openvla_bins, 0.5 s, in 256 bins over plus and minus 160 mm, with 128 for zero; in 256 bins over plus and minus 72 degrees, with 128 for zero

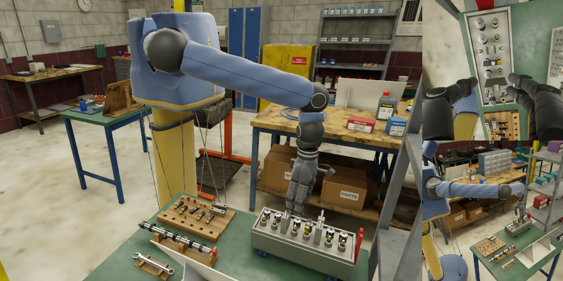R 302 209 906, 4 91 41, -63 34 -70, 61, tips 0 -42 177, 15 41 178, -15 40 178. Camera 763, -2 -91 -41

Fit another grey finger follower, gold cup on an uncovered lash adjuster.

51 121 172 134 124 122 102 128 128 128 128 128 128 128 128 128
